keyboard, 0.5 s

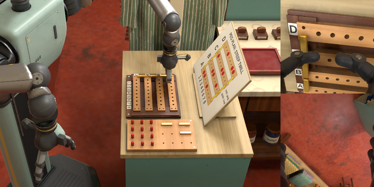R -255 1017 814, 0 100 0, 44 0 90, 126, tips 0 -75 145, 23 74 147, 0 74 147, -23 74 147. L 140 1256 1494, -1 100 7, 2 7 -100, 20, tips 0 20 129, 23 -102 130, 0 -18 131, -23 -100 132. Base. Camera 1300, 1 67 74, 100 -1 0

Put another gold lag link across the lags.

R> s1 L> d26 s128 i1
